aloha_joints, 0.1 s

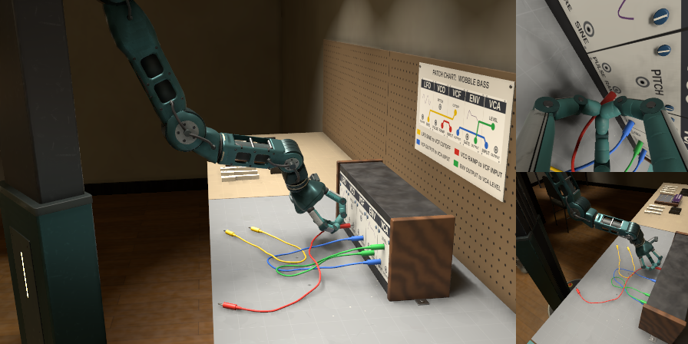R joints 24 15 63 23 -56 50, 543 -211 50, 47 -53 -71, -21 -85 49, 1, tips 0 -10 137, 5 3 134, -9 5 137. Torso joints 821. Base. Camera -483 -1096 576, 62 73 -27, 76 -65 -2
[0.411, 0.266, 1.103, 0.400, -0.980, 0.880, 0.01, 0.000, -0.010, 0.137, 0.005, 0.003, 0.134, -0.009, 0.005, 0.137, 0.821, 0.000, 0.000, 0.000]

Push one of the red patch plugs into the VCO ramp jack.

[0.417, 0.306, 1.046, 0.407, -0.961, 0.863, 0.00, 0.000, 0.000, 0.130, -0.004, -0.002, 0.128, 0.003, -0.002, 0.127, 0.821, 0.000, 0.000, 0.000]
